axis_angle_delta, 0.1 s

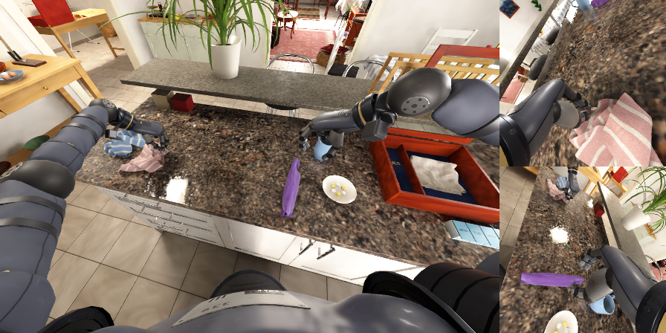R 422 -218 213, -1 1 -100, 73 68 0, 43, tips 15 18 124, 24 77 125, 6 76 125, -10 41 66, -21 39 60. L 665 314 39, 1 -1 -100, -24 97 -1, 0, tips 14 -35 125, 23 -47 125, 7 -48 126, -10 -43 56, -22 -42 51. Base. Head -6 52. Camera 125 -8 546, 62 -6 -78, -10 -100 0

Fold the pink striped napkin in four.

right position: 0.0 0.0 0.0; gripper: 4.4; thumb: 0.0 0.0 0.0; index: 0.0 0.0 0.0; middle: 0.0 0.0 0.0; ring: 0.0 0.0 0.0; little: 0.0 0.1 0.0
left position: 0.0 0.0 1.3; rotation: -0.96 0.21 -0.17 0.1; gripper: 0.0; thumb: 0.2 -1.7 -0.6; index: -0.1 0.5 -0.2; middle: -0.1 0.8 -0.4; ring: 0.0 0.0 0.0; little: 0.1 0.1 0.1
base: 0.0 0.0 0.0
